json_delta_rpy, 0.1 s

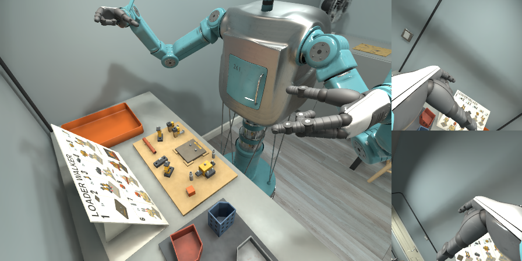R 528 -211 1315, 9 99 -9, 96 -7 27, 72, tips 15 -12 123, 15 105 124, 6 44 75. L 459 362 1265, 41 -90 -16, -91 -42 4, 72, tips 15 12 123, 16 -105 124, 6 -45 83. Base. Camera 736 489 1465, -42 -61 -67, -80 60 -4

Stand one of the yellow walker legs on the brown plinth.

{}
